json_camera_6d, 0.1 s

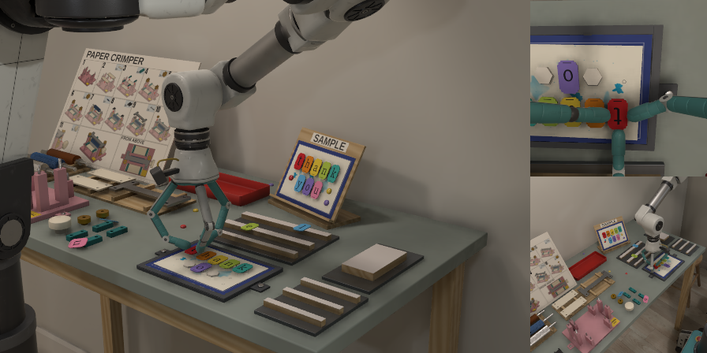R -117 146 1278, 2 97 25, -35 -23 91, 20, tips 0 -17 167, 15 9 167, -13 7 167. Base. Camera 510, 0 -96 -29
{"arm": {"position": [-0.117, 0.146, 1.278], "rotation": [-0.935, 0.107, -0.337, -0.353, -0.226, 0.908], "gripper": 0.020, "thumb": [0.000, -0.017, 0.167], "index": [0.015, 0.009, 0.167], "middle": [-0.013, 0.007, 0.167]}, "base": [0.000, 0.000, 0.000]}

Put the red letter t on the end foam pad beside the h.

{"arm": {"position": [-0.117, 0.148, 1.279], "rotation": [-0.935, 0.108, -0.337, -0.353, -0.234, 0.906], "gripper": 0.017, "thumb": [0.000, -0.015, 0.166], "index": [0.013, 0.007, 0.167], "middle": [-0.012, 0.008, 0.166]}, "base": [0.000, 0.000, 0.000]}
